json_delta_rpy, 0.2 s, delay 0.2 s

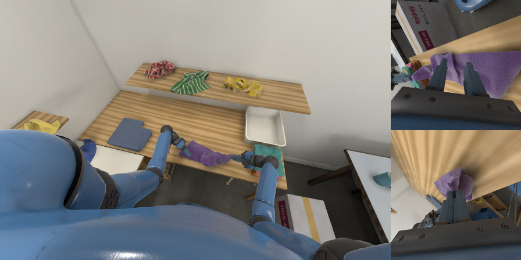R 499 -149 904, 26 68 -69, -62 -43 -66, 4. L 464 160 877, -20 -64 -74, 50 59 -64, 34. Base. Camera 100 17 1716, 56 14 -82, 24 -97 0

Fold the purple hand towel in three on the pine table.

{"right": {"position": {"x": -0.3, "y": 0.1, "z": -0.4}, "rotation": {"roll": 0.0, "pitch": 0.9, "yaw": -1.3}}, "left": {"position": {"x": -4.4, "y": -11.1, "z": -5.3}, "rotation": {"roll": -1.8, "pitch": 5.4, "yaw": 4.3}}}
